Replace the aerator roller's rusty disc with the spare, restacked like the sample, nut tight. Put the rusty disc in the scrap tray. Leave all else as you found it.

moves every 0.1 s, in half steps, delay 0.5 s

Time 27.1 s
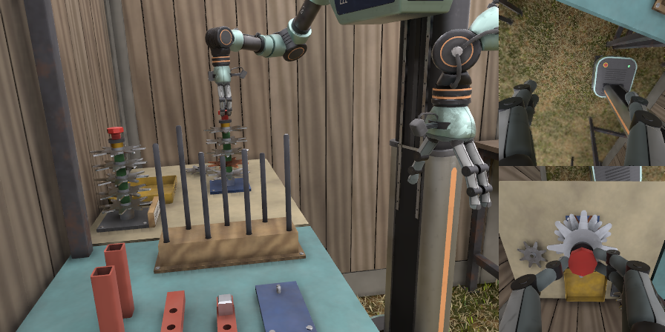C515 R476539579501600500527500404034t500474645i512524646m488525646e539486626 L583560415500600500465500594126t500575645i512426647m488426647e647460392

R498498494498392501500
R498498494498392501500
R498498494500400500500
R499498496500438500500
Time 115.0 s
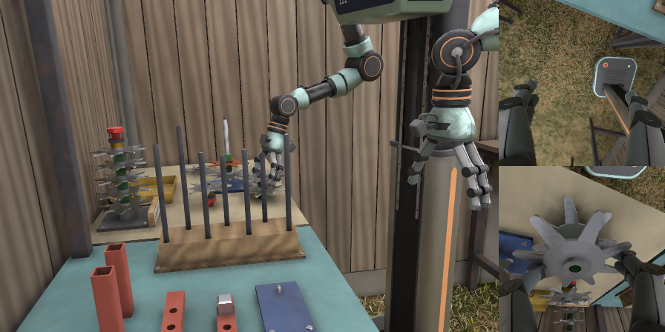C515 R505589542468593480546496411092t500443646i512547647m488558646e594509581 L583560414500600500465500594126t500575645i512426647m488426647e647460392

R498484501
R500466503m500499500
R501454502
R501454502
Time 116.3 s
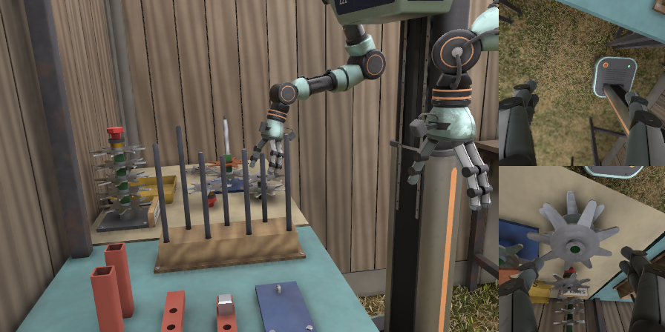C515 R505580542468593480546497411114t500434646i512565647m488565646e596508582 L583560414500600500465500594126t500575645i512426647m488426647e647460392

R478488528503512500500i500488500m500488500
R473486537504516499500t500508500i500489500m500488500
R468486548504522499500t500505500i500488500m500487500
R464484556507528500500t500505500i500488500m500487500
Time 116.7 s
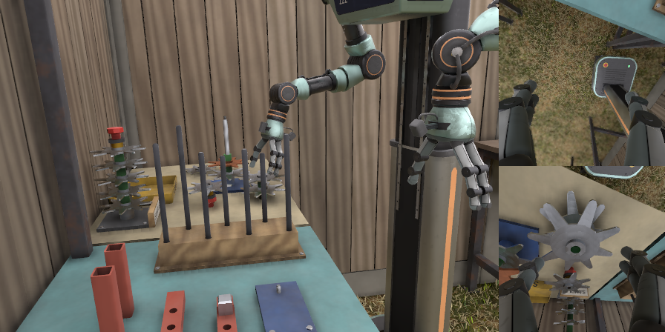C515 R505580542468593480546497411114t500434646i512565647m488565646e596507582 L583560414500600500465500594126t500575645i512426647m488426647e647460392

R465484560507532500500t500506500i500488500m500488500
R464484563507534500500t500508500i500488500m500488500
R464486563506536501500t500509500i500488500m500489500
R463488561504534502500t500509500i500495500m500495500
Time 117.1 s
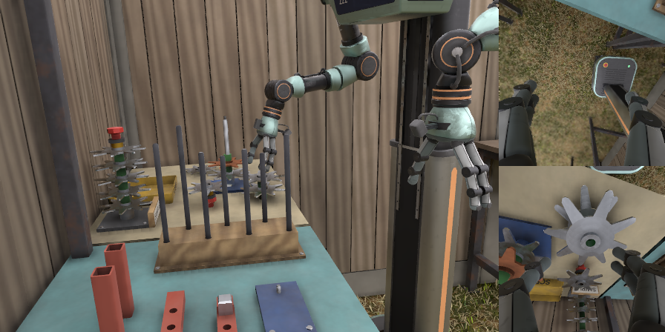C515 R501577548467593485538498407088t500445646i512551647m488550646e592508587 L583560414500600500465499594126t500575645i512426647m488426647e647460392

R461490558502532503500t500509500i500495500m500495500
R458494555498530504500t500511500i500496500
R461500545496524505500t500502500i500497500m500498500
R460500537496520505500t500510498i500490498m500491498
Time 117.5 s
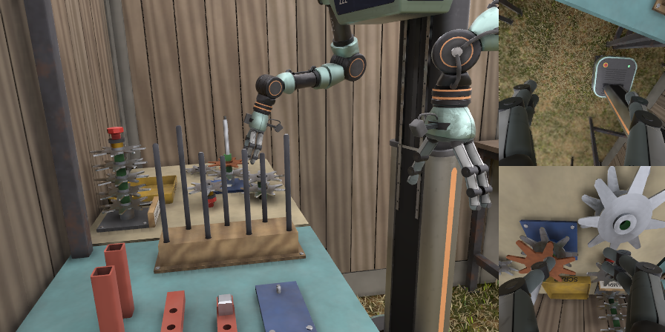C515 R493574561465594497515503401067t500452646i512537647m488536646e585507597 L583560414500600500465500594126t500575645i512426647m488426647e647460392

R464504529497516502500t500505500i500499500m500499500
R469508522497512502500t500510498i500494499m500494499
R481512511t500501501i500503501m500504501
R494518505500504500500
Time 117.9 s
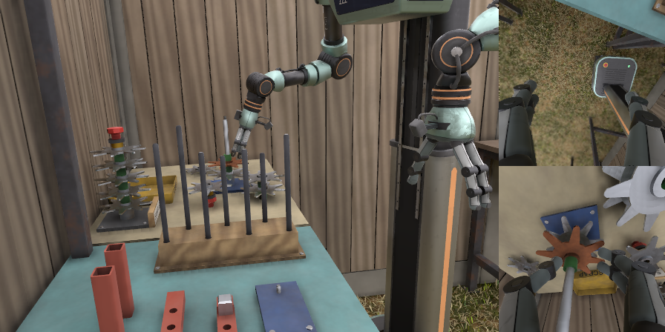C515 R484573574463593506492503400050t500464646i512531647m488530647e576505607 L583560414500600500465500594126t500575645i512426647m488426647e647460392

R501518502500502500500t500498501
R501514502i500502500
R501508502
hold
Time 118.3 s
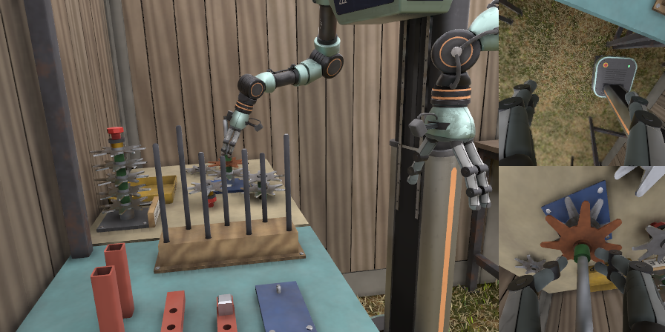C515 R477574579462592507481500402038t500471645i512526646m488526646e569504611 L583560414500600500465500594126t500575645i512426647m488426647e647460392

hold
hold
Rt500509500i500491500m500492500
Rt500512500i500488500m500488500
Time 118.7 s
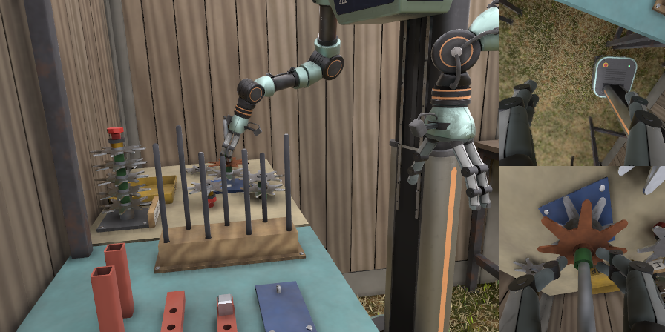C515 R477578579462592508480500402042t500470646i512529647m488529647e568505609 L583560414500600500465500594126t500575645i512426647m488426647e647460392

Rt500513500i500488500m500488500
Rt500502500i500499500m500499500
Rt500507498i500495499m500495499
Rt500514494i500489496m500490496
Rt500522490i500482494m500483494
Rm500484494
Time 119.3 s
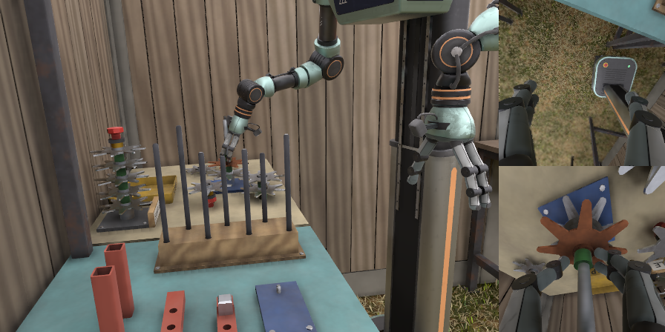C515 R477578579462592508480500402031t500476646i512524647m488524647e568505608 L583560414500600500465500594126t500575645i512426647m488426647e647460392

hold
R501496502i500483494
R501486502
R501470502500502500500i500484494
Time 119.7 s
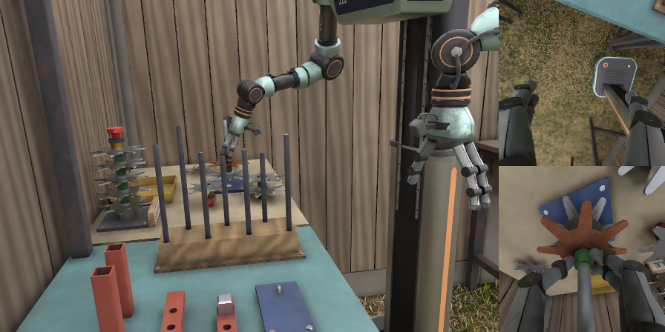C515 R477578579462592508480500402019t500482645i512519647m488519646e568505608 L583560414500600500465500594126t500575645i512426647m488426647e647460392

R500448500500504500500
R500428500500504500500
R501412502500504500500
R501400502500506500500
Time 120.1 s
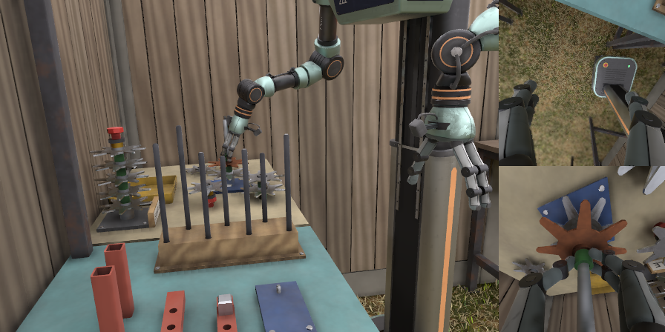C515 R477578579462592508480500402017t500483644i512517646m488518646e568505608 L583560414500600500465500594126t500575645i512426647m488426647e647460392

R500394500500506500500
R500398500500506500500
R500410500500506500500
R505426504503504500500
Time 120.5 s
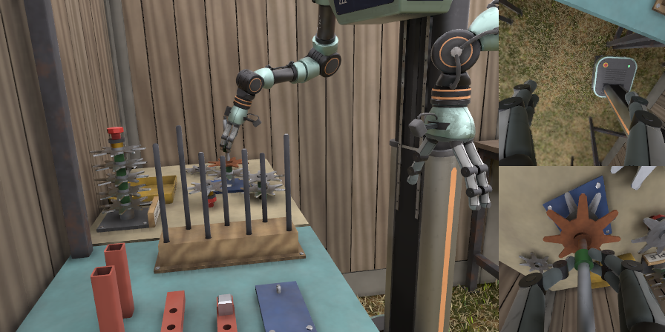C515 R477568579462592508478500402017t500483644i512517646m488518646e566501614 L583560414500600500465500594126t500575645i512426647m488426647e647460392

R519454519510502500500
R535482539518502501500
R551512560527500503500
R557534572533498501500
